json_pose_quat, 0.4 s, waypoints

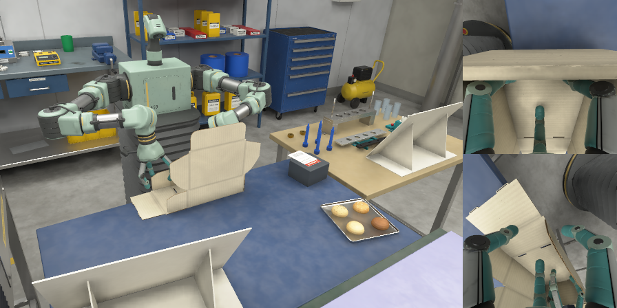R 462 -174 64, 9 12 -99, -49 87 6, 80, tips 0 -48 147, 42 24 147, -41 24 147. L 515 56 17, 0 0 -100, 88 48 0, 80, tips 0 48 147, 42 -24 146, -41 -24 146. Base. Camera 1528 -530 764, -75 47 -47, 51 86 4
{"right": {"position": [0.462, -0.174, 0.064], "rotation": [0.056, -0.253, 0.965, 0.045], "gripper": 0.080, "thumb": [0.000, -0.048, 0.147], "index": [0.042, 0.024, 0.147], "middle": [-0.041, 0.024, 0.147]}, "left": {"position": [0.515, 0.056, 0.017], "rotation": [0.002, -0.511, -0.860, 0.001], "gripper": 0.080, "thumb": [0.000, 0.048, 0.147], "index": [0.042, -0.024, 0.146], "middle": [-0.041, -0.024, 0.146]}, "base": [0.000, 0.000, 0.000]}

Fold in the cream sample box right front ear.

{"right": {"position": [0.523, -0.151, 0.043], "rotation": [0.055, -0.252, 0.965, 0.044], "index": [0.041, 0.024, 0.147], "middle": [-0.042, 0.024, 0.147]}, "left": {"position": [0.515, 0.055, 0.008], "rotation": [0.000, -0.509, -0.861, 0.000], "gripper": 0.083, "index": [0.039, -0.026, 0.147], "middle": [-0.047, -0.026, 0.147]}}
